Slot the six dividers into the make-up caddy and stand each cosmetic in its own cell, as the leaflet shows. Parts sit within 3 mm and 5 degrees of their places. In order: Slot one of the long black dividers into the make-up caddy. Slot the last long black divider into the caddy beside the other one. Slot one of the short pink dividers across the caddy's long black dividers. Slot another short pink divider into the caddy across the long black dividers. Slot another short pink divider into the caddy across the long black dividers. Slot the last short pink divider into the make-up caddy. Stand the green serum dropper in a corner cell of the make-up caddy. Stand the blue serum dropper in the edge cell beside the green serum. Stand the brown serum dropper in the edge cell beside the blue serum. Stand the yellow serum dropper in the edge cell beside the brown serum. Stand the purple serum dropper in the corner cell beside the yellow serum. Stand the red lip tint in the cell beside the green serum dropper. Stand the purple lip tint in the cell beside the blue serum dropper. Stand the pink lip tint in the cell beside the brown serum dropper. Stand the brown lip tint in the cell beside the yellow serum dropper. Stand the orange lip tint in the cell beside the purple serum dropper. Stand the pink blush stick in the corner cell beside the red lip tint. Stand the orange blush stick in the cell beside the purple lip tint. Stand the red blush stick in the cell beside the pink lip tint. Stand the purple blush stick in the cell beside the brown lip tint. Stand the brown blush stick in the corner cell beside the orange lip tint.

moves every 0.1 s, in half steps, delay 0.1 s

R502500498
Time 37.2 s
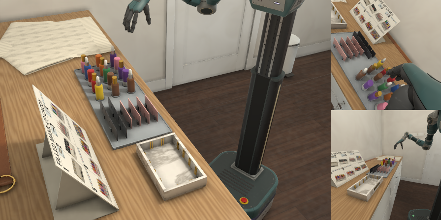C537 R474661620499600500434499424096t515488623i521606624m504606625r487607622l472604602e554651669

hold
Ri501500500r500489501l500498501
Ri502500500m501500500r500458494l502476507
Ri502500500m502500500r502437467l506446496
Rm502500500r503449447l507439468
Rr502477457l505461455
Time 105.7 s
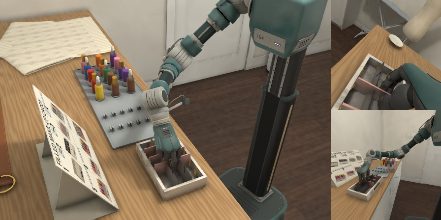C537 R509717463507600497534495406000t515539624i523552626m506554625r490543556l478542551e516673564

R504506500
R504502500
hold
hold
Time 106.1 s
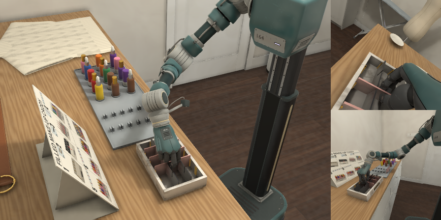C537 R509718463506600497534495406000t514539624i523552626m506554625r490543556l478542551e516673564

Rt501504499i499497499m500498499
Rt499500500i500500501m500499500
Rt500499500i500501500m500501500
Rt500499500i500502500m500502500
Rt500498500i500502499m500503500
R502500500t500498500i500505500m500504500
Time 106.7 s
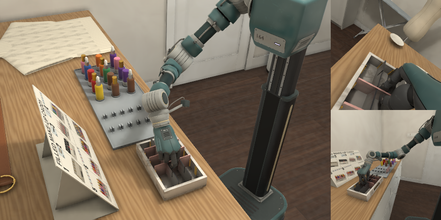C537 R509718463506600497534495406002t514537625i523552626m506556625r490543556l478542551e516673564

Rt501494500i501512500m500505500r500498503l500499503
Ri501514499r500497504
Rt501497500i501509498r500498506l501498506
Ri500502499l500499503
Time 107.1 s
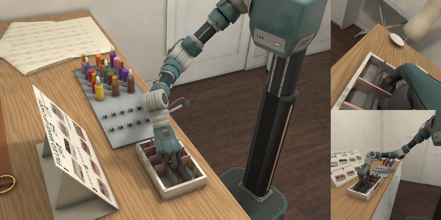C537 R509718463507600497534495406016t515532625i524564625m506561625r490540560l478541554e516673564

Ri500498500r500500503l500500503
Rr500500502l500500502
Rr500500502
Ri500499500r500500502
Rr500500502l501500501
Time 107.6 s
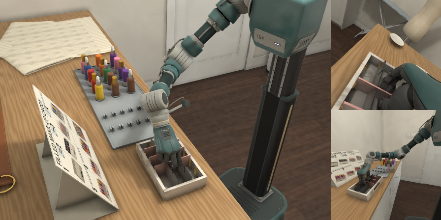C537 R509718463506600497534495406014t515532625i524561625m506561625r490540565l479540558e516673564

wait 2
R502470500l500499501
R502442506500504500500
R493434536500516502500
R485450570502530502500
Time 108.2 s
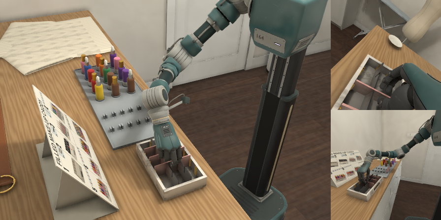C537 R509711463506600497532495405014t515532625i524561625m506561625r490540566l479539559e514672568

R481472590502538500500
R481488588502540500500
R483500582502540500500
R483500576502540500500
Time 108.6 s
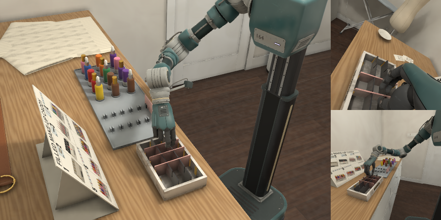C537 R504706481505600496507496400014t515532625i524561625m506561625r490540566l479539559e514673587

R485500574502540500500
R485500572504540502500
R485500570504540502500
R485500568504540500500
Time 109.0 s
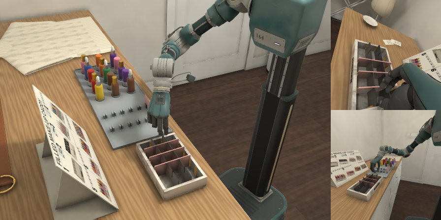C537 R501706496503600496479497402014t515532625i524561625m506561625r490540566l479539559e517673602

R485498568502540500500
R485498568502540502500
R485500570502540502500
R485500570504540500500
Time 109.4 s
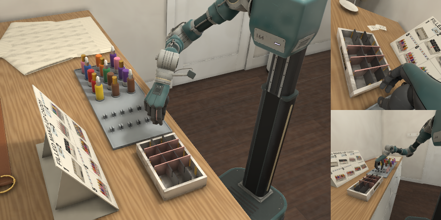C537 R497705510502600497452498412014t515532625i524561625m506561625r490540566l479539559e521671614

R485498570504540500500
R485498572504540502500
R485500576502540502500
R483500580502540500500
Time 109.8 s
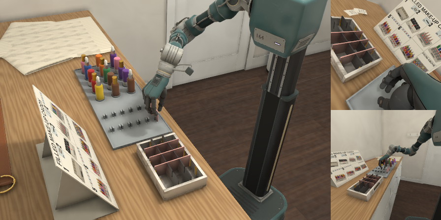C537 R494705524501600498429499429014t515532625i524561625m506561625r490540566l479539559e526668625

R481500584504540500500e517464558
R481504586504538502500
R483516576504532502500
R489528560502526500500
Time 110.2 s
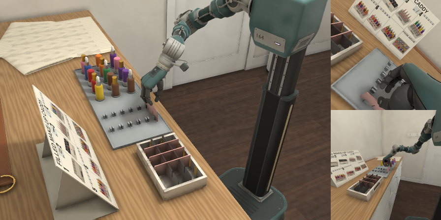C537 R490706541500600499413500451014t515532625i524561625m506561625r490540566l479539559e530662636

R493522534502516500500
hold
hold
hold
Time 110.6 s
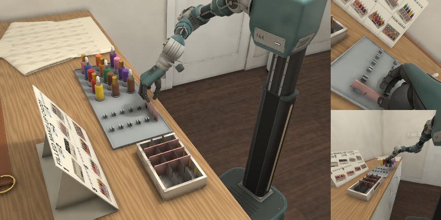C537 R488710548500600500409500459014t515532625i524561625m506561625r490540566l479539559e532661638

hold
R504512500
R504526500
R506536500
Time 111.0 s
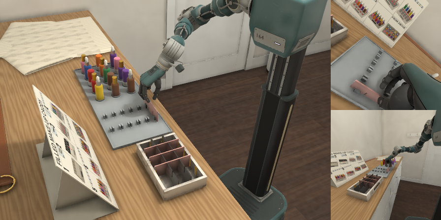C537 R488711547500600500409500459014t515532625i524561625m506561625r490540566l479539559e533662638

R504532498t500504500i500497500m500498500
R504524500t500506500i500495500m500495500
R502512500t500506500i500495500
R502504500t500506500i500495500m500495500
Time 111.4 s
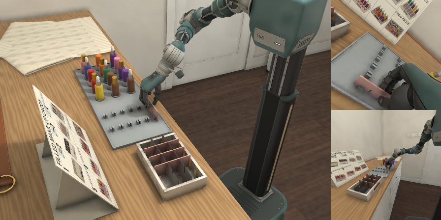C537 R488717547501600500409500459007t515536625i524558626m506558625r490540566l479539559e535664637

Rt500506500i500495500m500495500
Ri500494500m500495500
Rt500504498i500498499m500499499
Rt501509497i499497498m500498498r500500499l500500499
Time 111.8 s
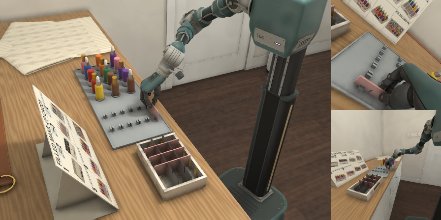C537 R488717547500600500409500459000t515539626i524554626m506554626r490540566l479539559e535665637

R504486500t501513495i498496497m500496497r500500497l501500497
R502462500
R502432494500496500500t501510496r500500497l501501497
R506408484500490500500t501509497r500500497l501501497
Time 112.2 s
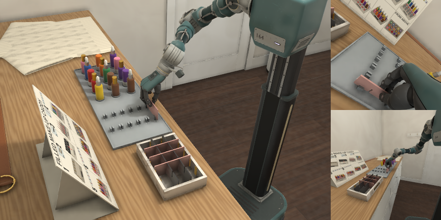C537 R488713548500600500409500459000t515541624i524555625m507555625r490540563l479539557e533662638

R513408460500480502500m499496498
R523434430500470502500r500500497l500500498
R530464406500462502500l500500498
R530484402500458502500r500501497l500500498
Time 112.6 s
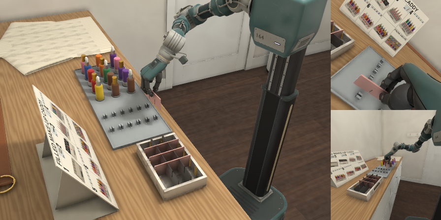C537 R491698538499600500416499445000t515541624i523554625m506555625r490540560l479540554e525663630

R529494408500458502500
R529498414500460502500
R527500418500460502500r499501499l500501499
R527500420500460502500
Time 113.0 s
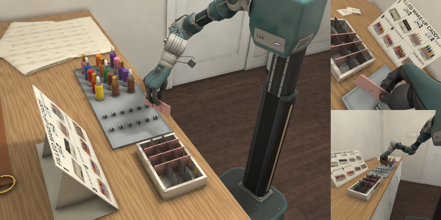C537 R496697520498600500435499424000t515541624i523554625m506555625r490541557l479540552e520669616

R525500422500460504500
R525498422500460504500t501509497r500501499l500501499
R525498424500458502500
R525498424500458502500
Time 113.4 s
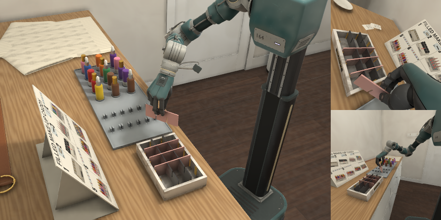C537 R501697504495600500460498409000t515541624i523554625m506555625r490542556l478541551e516671603

R525500424500460502500
R525498424500460502500
R527498422500460502500
R527498420500460504500
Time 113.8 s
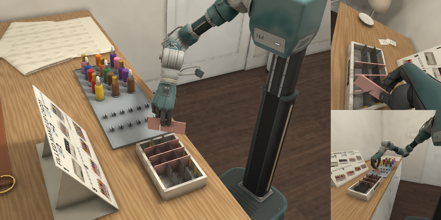C537 R505697488494600499487499401000t515541624i523554625m506555625r490542556l478542551e513671589

R527498418500460504500
R527498416500460502500
R527500410500460502500
R532500402500460502500
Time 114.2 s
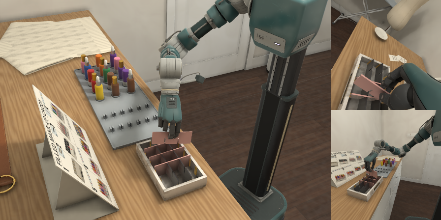C537 R510697471493600498516499401000t515541624i523554625m506555625r490542556l478542551e511669571

R529508408500464502500
R525522424500470502500
R517526452498480502500
R508514480
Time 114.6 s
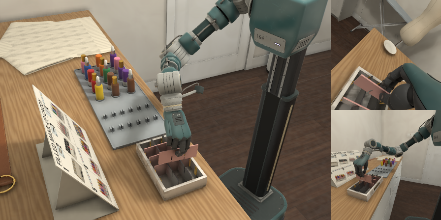C537 R514700454492600497539500408000t515541624i523554625m506555625r490542556l478542551e513667555

hold
hold
hold
R504510500498500502500
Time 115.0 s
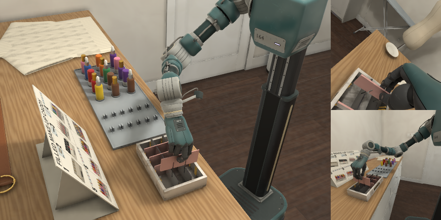C537 R514701453492600496540499409000t515541624i523554625m506555625r490542556l478542551e514667555

R506518500496498502500
R506522502496496502500
R502520500498494500500
R502518500500492500500
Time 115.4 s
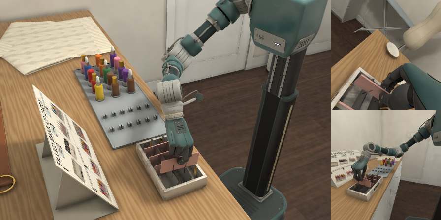C537 R515704453491599493542498409000t515541624i523554625m506555625r490542556l478542551e515669557

R504516500500494500500
R504510500500500500500
R502506500500506500500
R502502500500512500500
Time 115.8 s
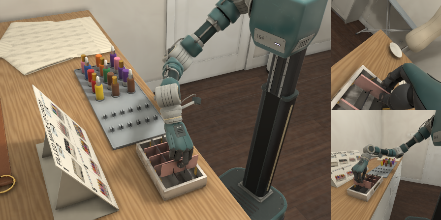C537 R515707453492599493544498410000t515541624i523554625m506555625r490542556l478542551e515669557

R504502500500516500500
R504502500500508500500
R502502500500498502500
R502502500500488502500i499496499r500501499
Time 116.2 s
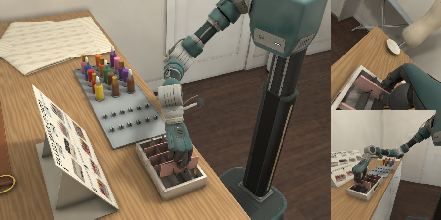C537 R515708453492599494538498407000t515541624i523554625m506555625r490542556l478542551e516670557

R502502500500484500500
R502504500500494498500
R502504498500504498500
R504502500500508500500
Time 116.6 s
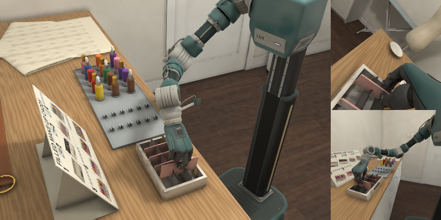C537 R515709453492599493543497410000t515541624i523555626m506555625r490543556l478542551e516670557

hold
R502500500
hold
hold
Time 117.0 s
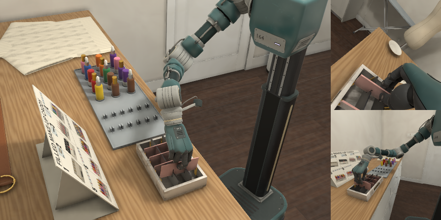C537 R515709453492599494541497409000t515541624i523555626m506555625r490543556l478542551e516670557

R502500502500500496500
R502502504500502492500
R502502502502500492500
R500502498502498494500
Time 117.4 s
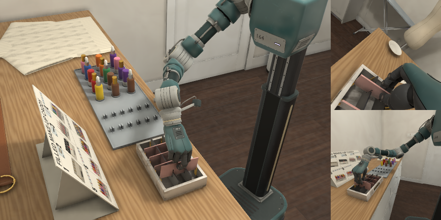C537 R515710453495600494540496409000t515541624i523555626m506555625r490543556l478542551e516670557

R502502496502494496500
R502502496502492496500
R502500498502496496500
R502500500500502498500
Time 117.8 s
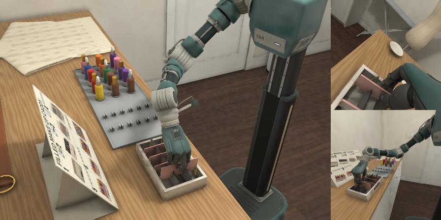C537 R514710453499600495544496410000t515541624i523555626m506555625r490543556l478542551e516669555

R500500502500508498500
R500502504502508498500
R500502502502504498500
R502504498502498498500
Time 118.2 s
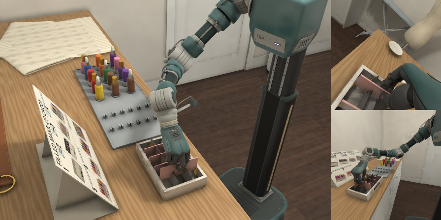C537 R514711453500600496540496408000t515541624i523555626m506555625r490543556l478542551e516670555

R502502496500496498500
R502502498500498498500
R502502500
R504502500502500498500
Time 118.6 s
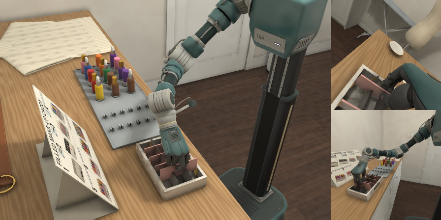C537 R514711453502600496541496409000t515541624i523555626m506555625r490543556l478542551e516670555

hold
hold
R502498500
R502506500498500500500
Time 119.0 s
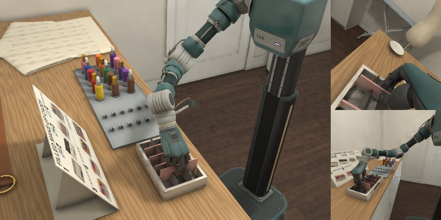C537 R514712453503600497541496409000t515541624i523555626m506555625r490543556l478542551e516669554

R500518502
R502528502498500498500
R502524500
R502520500
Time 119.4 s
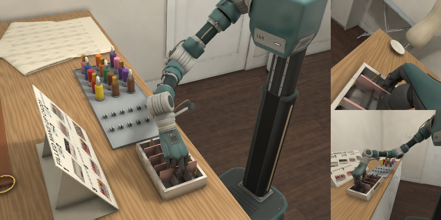C537 R514715453504600496541495409000t515541624i523555626m506555625r490543556l478542551e518671554

R502514500
R504510500
hold
hold
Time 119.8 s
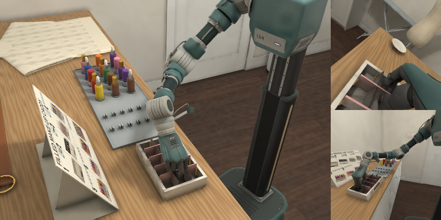C537 R514718453504600496541494409000t515541624i523555626m506555625r490543556l478542551e518671554

hold
Rt501504499i500498499m500498499
Rt501500500i500499500m500499500
Rt500499500i500501500m500501500
Rt500499500i500502500m500502500
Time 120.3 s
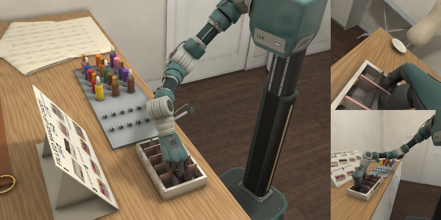C537 R514718453504600496541494409000t515540625i524555626m506555625r490543556l478542551e518671554

Rt500498500i500503500m500503500
Rt500497500i500503500m500503500
Rt500494500i500505500m500505500r500498504l500499503
hold
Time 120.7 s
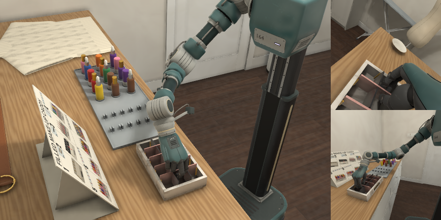C537 R514718453504600496541495409006t515537625i524558626m506558625r490543556l478542551e518672554

Rm500502500r500498507l501498506
Rl500499503
Rr500500503
Rr500500502l500500502
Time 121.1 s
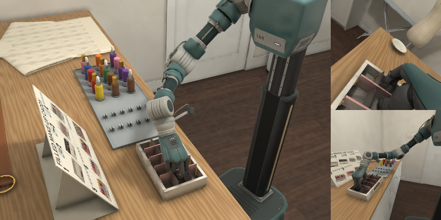C537 R514718453504600496541494409013t515533625i524562626m506561625r490541563l478540556e518672554

Rr500500502
Rr500500502
Rr500500502l501500502
R502494500
R502470500
R500440504500504502500t500499500
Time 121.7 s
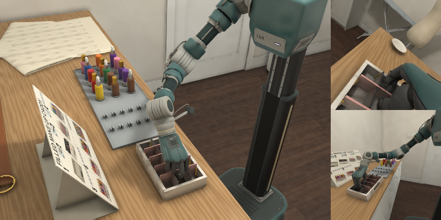C537 R514718453504600496541495409014t515533625i524562626m506561625r490541566l479540559e518671554

R494416518500514500500
R483408538500524500500m500501501e463480545
R469418562500530500500
R461438581502532500500m500501500
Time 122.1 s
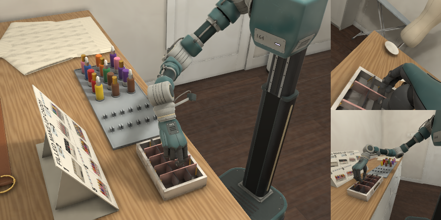C537 R511701458503600495531494405015t515532625i524562626m506562626r490541566l479540559e511668563

R454460595502536498500
R452474597502538498500t500499500i500501500
R452486597502540498500
R454492595502540500500m500501500
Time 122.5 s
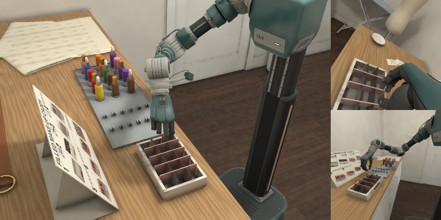C537 R501693477503600495506495400016t515531625i524562626m506562625r490541566l479540559e509667583

R455496591502540500500
R457498589502538500500i500501500
R457500587502538498500
R459500585502540500500t500499500m500501500
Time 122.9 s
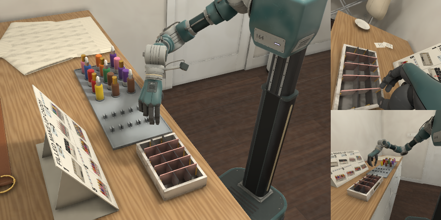C537 R492692496502600495478496402017t515531625i524563626m506563625r490541566l479540559e510665602

R459500583502540500500
R461498583502540500500i500501500
R461498583502540500500
R461500581502540500500t501499500
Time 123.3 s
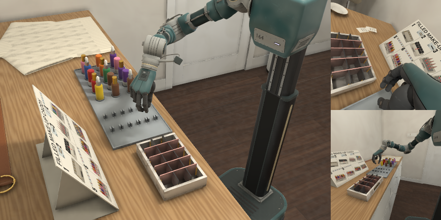C537 R483692513501600496452497412019t514530625i524564626m506564625r490541566l479540559e513661617

R461500579502540500500
R461500579502540500500m500501500
R461498581502540500500
R461498581502540498500t500499500i500501500
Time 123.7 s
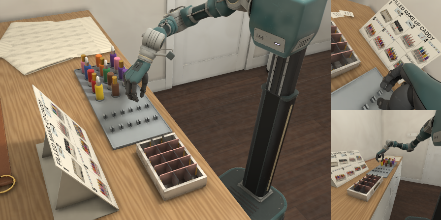C537 R475693529500600496429498429020t515529625i524564626m506564625r490541566l479540559e517655628

R461498581502540500500
R461500581502540500500m500501500
R461500583502540500500
R459498583502540500500i500501500
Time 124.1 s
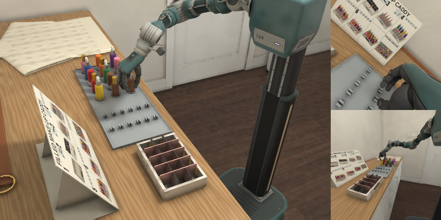C537 R466693546500600497413499452022t515528625i524565626m506565625r490541566l479540559e520646638

R459498585502540500500
R457498587502540500500t500499500
R457500589502540500500e514462526
R457500591504538500500m500501500e516476522
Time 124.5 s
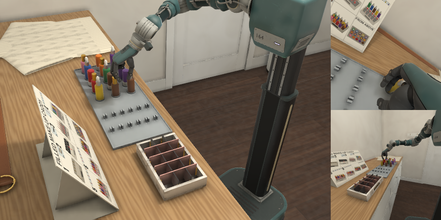C537 R457693563500600497403499478023t515528625i524566626m506566625r490541566l479540559e522637644

R454500595504540498500
R452498597502540498500t500499500i500501500
R452498599502538500500
R452500601502538500500
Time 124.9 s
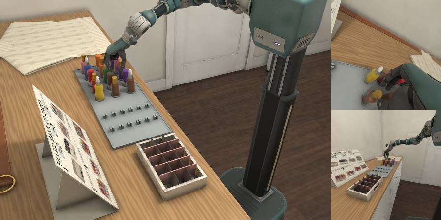C537 R447693583501600498400501505024t515527625i524566626m506567625r490541566l479540559e526636647

R452500603502536500500
R452500599502532500500e504502502
R461506585504526500500e498496500
R469510564504520500500e494494498
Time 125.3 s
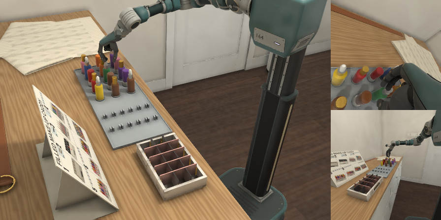C537 R437693603501600499404501529025t515527625i524567626m506567625r490541566l479540559e527638648

R485510536e496498498
R496502512500504502500
hold
hold
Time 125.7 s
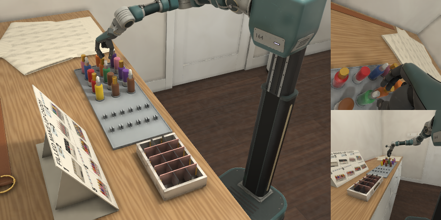C537 R433695610501600500406501535025t515527625i524567626m506567625r490541566l479540559e527638647

hold
R502520496
R500542492500498500500
R500556494
